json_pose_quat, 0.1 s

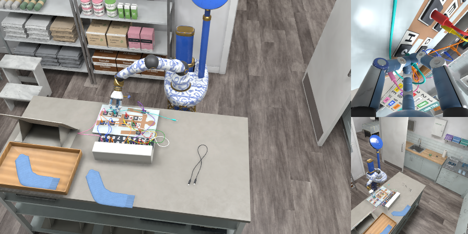R 387 -444 55, 69 -6 -72, 72 2 69, 0, tips 0 -5 142, 9 2 144, -10 0 144. Base. Camera 1849 149 1796, -64 -7 -76, -12 99 1
{"arm": {"position": [0.387, -0.444, 0.055], "rotation": [0.285, 0.656, 0.656, 0.243], "gripper": 0.000, "thumb": [0.000, -0.005, 0.142], "index": [0.009, 0.002, 0.144], "middle": [-0.010, 0.000, 0.144]}, "base": [0.000, 0.000, 0.000]}

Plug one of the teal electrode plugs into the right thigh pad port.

{"arm": {"position": [0.387, -0.444, 0.047], "rotation": [0.283, 0.656, 0.656, 0.243], "gripper": 0.029, "thumb": [0.000, 0.014, 0.128], "index": [-0.023, -0.013, 0.116], "middle": [0.022, -0.013, 0.117]}}
